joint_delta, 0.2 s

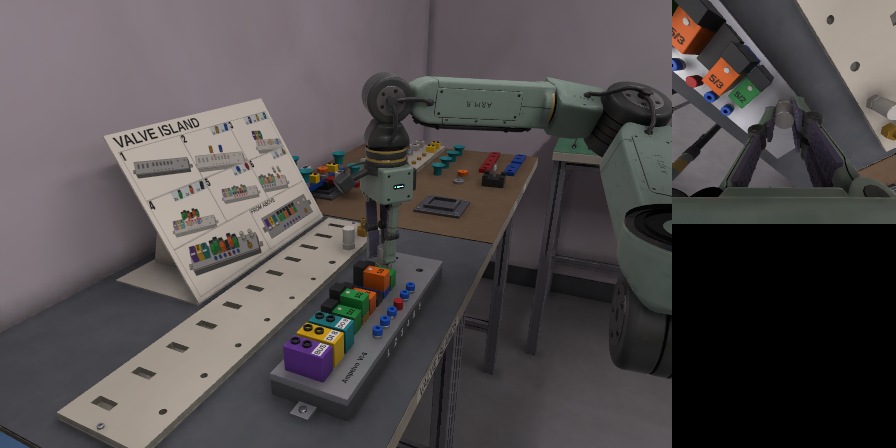R joints 85 112 -75 113 -64 95 -18, 610 -164 72, -1 0 -100, 76 -65 0, 21. Torso joints 576. Base. Camera 333 535 425, 43 -82 -38, -89 -46 -2

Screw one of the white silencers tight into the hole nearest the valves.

R502497503503497499776491 B500500500
